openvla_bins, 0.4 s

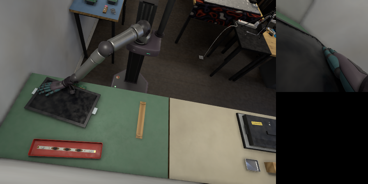R -674 13 1127, -57 52 64, -76 -2 -65, 30, tips 55 104 74, 27 144 97, 5 155 100, -17 146 96, -40 123 85. Base. Camera 1922, 16 -46 -87

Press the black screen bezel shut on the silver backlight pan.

157 129 91 130 122 114 67 129 127 128 128 128 128 128 127 129 127 127 129 127 129 126 128 128 128
